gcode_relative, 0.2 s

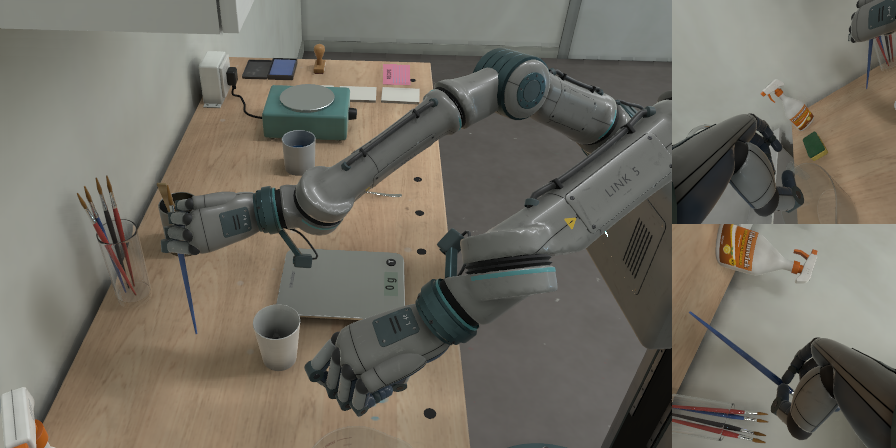R 809 -5 229, 77 -53 -37, 63 74 25, 0, tips 18 38 104, 20 54 103, 7 33 70, -8 28 64, -17 31 56. L 579 297 244, 17 3 -99, -98 -13 -17, 14, tips 18 -25 104, 17 -71 105, 6 -36 86, -8 -32 78, -18 -32 71. Camera 631 704 811, -6 -77 -63, -100 8 0

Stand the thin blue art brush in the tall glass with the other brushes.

T1 G91 G1 X18.7 Y-27.0 Z30.5 A-5.3 B-3.8 C2.7 S0.0
